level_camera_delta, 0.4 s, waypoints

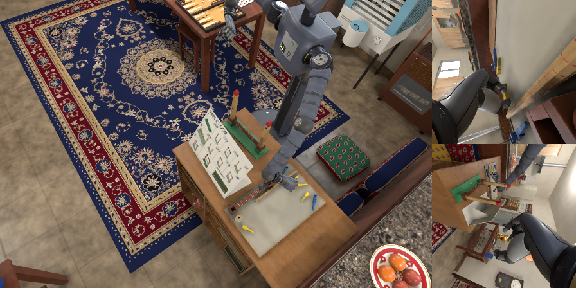R 73 1069 1290, -64 57 -52, 63 0 -78, 30, tips 15 16 124, 15 78 125, 6 43 74, -10 40 66, -21 39 60. L 501 1474 602, 55 67 50, -67 0 74, 4, tips 14 -33 124, 15 -61 126, 7 -44 69, -10 -40 61, -21 -39 55. Base. Camera 1499, 4 87 50, 100 -4 0

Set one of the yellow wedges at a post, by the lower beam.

R501500501500500500501t499499500i500500500m500500500r500500500l500500500 L500456500500500500496t501494498i501506499m500499497r500499498l500499498 B500500500
